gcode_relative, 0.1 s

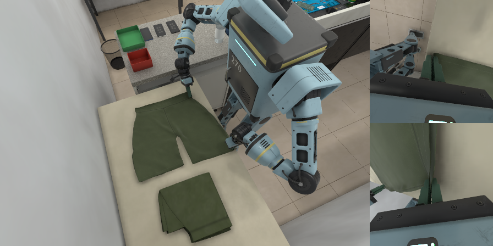R 272 -209 20, 0 58 -82, 0 -82 -58, 4. L 180 224 15, 1 -2 -100, 100 0 1, 3. Base. Camera 551 512 1041, -15 -46 -88, -93 36 -3

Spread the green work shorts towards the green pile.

T1 G91 G1 X2.2 Y0.0 Z3.2 A0.5 B0.9 C-1.5 S5.9
T2 G91 G1 X3.4 Y0.2 Z6.1 A0.0 B0.0 C0.0 S5.5
